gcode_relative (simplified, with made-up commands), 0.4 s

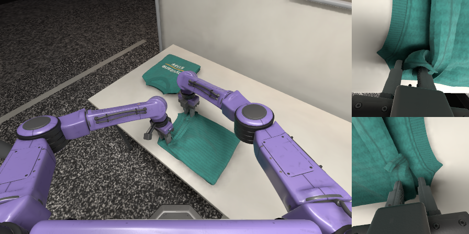R 615 -73 813, -9 -10 -99, 64 76 -14, 29. L 464 48 812, -10 -12 -99, -64 -75 15, 30. Base. Head 0 54. Camera 123 -1 1462, 58 0 -81, 0 -100 0

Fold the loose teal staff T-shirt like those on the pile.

T1 G91 G1 X14.0 Y16.2 Z-0.2 A3.6 B-3.3 C-0.1 S28.7
T2 G91 G1 X14.1 Y17.3 Z-0.2 A3.1 B-2.4 C-0.1 S30.1
